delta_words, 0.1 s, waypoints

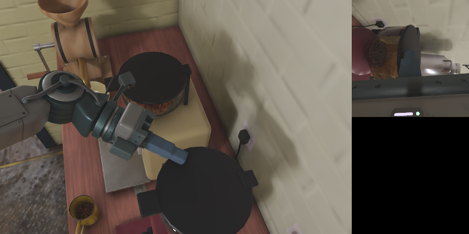R 15 460 225, 88 37 -29, 35 -93 -12, 0. Camera 933, 2 83 56, 100 -2 0

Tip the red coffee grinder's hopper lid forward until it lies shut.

R left 3 down 17 away 1 tipleft 1 open 1
